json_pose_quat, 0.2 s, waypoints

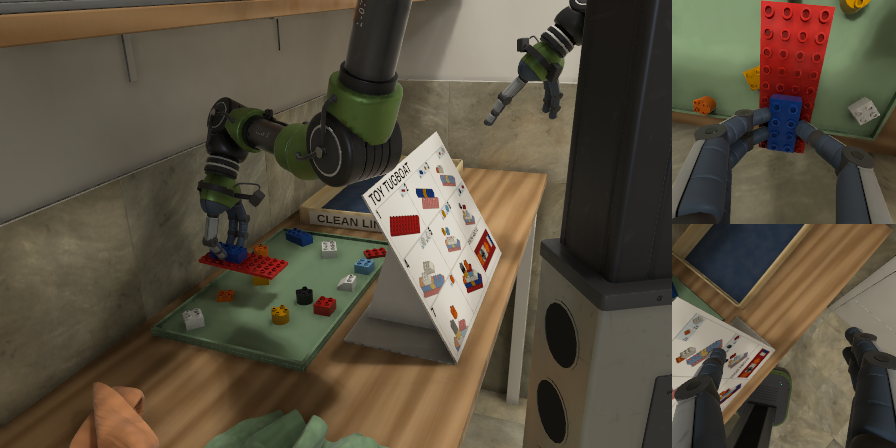R 536 -116 300, 41 10 -91, 26 -97 2, 126, tips 0 -75 146, 12 74 147, -12 74 147. L 442 490 105, 12 0 -99, -86 50 -10, 25, tips 0 20 144, 12 -22 147, -12 -22 146. Base. Camera -561 385 544, 92 -9 -38, -12 -99 -4
{"right": {"position": [0.536, -0.116, 0.300], "rotation": [0.021, -0.968, -0.128, -0.217], "gripper": 0.126, "thumb": [0.000, -0.075, 0.146], "index": [0.012, 0.074, 0.147], "middle": [-0.012, 0.074, 0.147]}, "left": {"position": [0.442, 0.490, 0.105], "rotation": [0.053, -0.498, 0.865, -0.030], "gripper": 0.025, "thumb": [0.000, 0.020, 0.144], "index": [0.012, -0.022, 0.147], "middle": [-0.012, -0.022, 0.146]}, "base": [0.000, 0.000, 0.000]}

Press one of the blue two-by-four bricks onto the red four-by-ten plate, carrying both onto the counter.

{"left": {"position": [0.375, 0.538, 0.104], "rotation": [0.156, -0.492, 0.856, 0.012], "gripper": 0.010, "thumb": [0.000, -0.004, 0.133], "index": [0.012, 0.000, 0.139], "middle": [-0.012, 0.000, 0.139]}}
